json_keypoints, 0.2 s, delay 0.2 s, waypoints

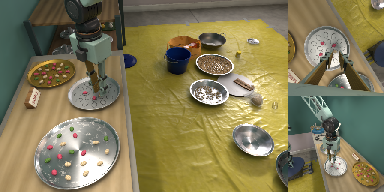R 646 645 69, 0 0 -100, -66 -75 0, 28. Camera -53 538 658, 73 -8 -68, -11 -99 0
{"arm": {"points": [645.7, 645.1, 189.0, 661.7, 662.9, 69.0, 630.3, 627.1, 69.0]}}

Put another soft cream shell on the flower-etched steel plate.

{"arm": {"points": [614.9, 644.5, 201.4, 628.7, 664.1, 81.4, 601.6, 624.8, 81.4]}}
